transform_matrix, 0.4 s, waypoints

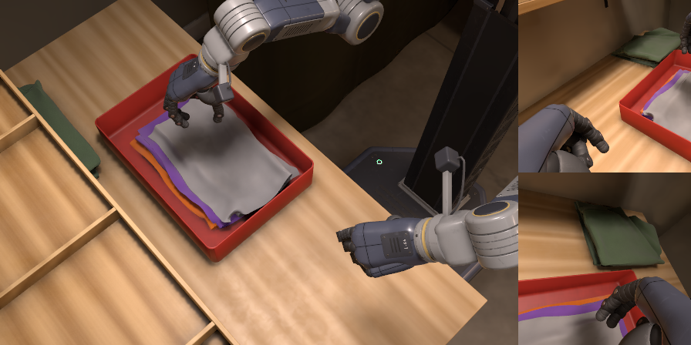R 470 -262 198, -4 12 -99, 71 -70 -11, 45, tips 15 16 124, 23 76 126, 6 76 125, -10 40 66, -21 39 59. L 434 101 240, -20 -40 -89, -87 49 -2, 25, tips 15 -19 124, 16 -74 126, 6 -43 75, -10 -40 66, -21 -40 59. Base. Camera 759 272 1079, -29 -37 -88, -74 67 -4
right matrix: 0.705 0.708 -0.044 0.470 0.708 -0.697 0.117 -0.262 0.053 -0.114 -0.992 0.198; gripper: 0.045; thumb: 0.015 0.016 0.124; index: 0.023 0.076 0.126; middle: 0.006 0.076 0.125; ring: -0.010 0.040 0.066; little: -0.021 0.039 0.059
left matrix: -0.447 -0.871 -0.205 0.434 -0.775 0.492 -0.397 0.101 0.446 -0.019 -0.895 0.240; gripper: 0.025; thumb: 0.015 -0.019 0.124; index: 0.016 -0.074 0.126; middle: 0.006 -0.043 0.075; ring: -0.010 -0.040 0.066; little: -0.021 -0.040 0.059
base: 0.000 0.000 0.000

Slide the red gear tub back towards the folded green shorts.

right matrix: 0.854 0.520 0.023 0.468 0.513 -0.847 0.137 -0.204 0.091 -0.106 -0.990 0.178; gripper: 0.035; thumb: 0.015 0.024 0.124; index: 0.023 0.071 0.126; middle: 0.006 0.070 0.125; ring: -0.010 0.041 0.065
left matrix: -0.370 -0.925 -0.080 0.419 -0.885 0.378 -0.274 0.145 0.284 -0.030 -0.958 0.244; gripper: 0.024; middle: 0.006 -0.043 0.074; little: -0.021 -0.040 0.058
